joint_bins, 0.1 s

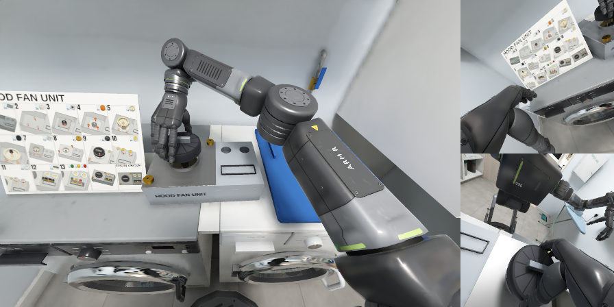R joints 110 6 -89 44 135 -110 -99, 516 -24 160, -1 -1 -100, -84 53 1, 96, tips 15 -15 122, 21 111 122, 4 110 124, -13 104 122, -28 102 104. L joints 125 100 -76 124 97 -92 20, 332 423 204, 0 0 -100, -100 9 0, 96, tips 15 12 123, 21 -106 124, 4 -106 125, -13 -107 122, -28 -104 102. Torso joints 205. Base. Head -20 35. Camera 142 -27 446, 69 -28 -67, -34 -94 5

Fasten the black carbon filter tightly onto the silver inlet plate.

125 128 128 130 126 130 127 252 128 128 128 128 128 128 128 128 128 128 128 128 128 128 128 128 128 128 128 128 128 128 255 128 128 128 128 128 128 128 128 128 128 128 128 128 128 128 128 128 128 128 128 128
